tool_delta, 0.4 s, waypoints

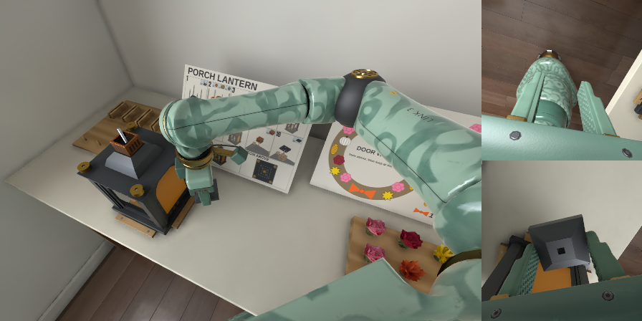R -86 435 263, -1 100 1, 18 1 -98, 55. L -424 384 3, 1 100 0, 32 0 95, 40. Base. Head -20 51. Camera 582, 0 78 63, 100 0 0

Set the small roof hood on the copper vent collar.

R418450366500500535488 L500500500 B500500500 E501500
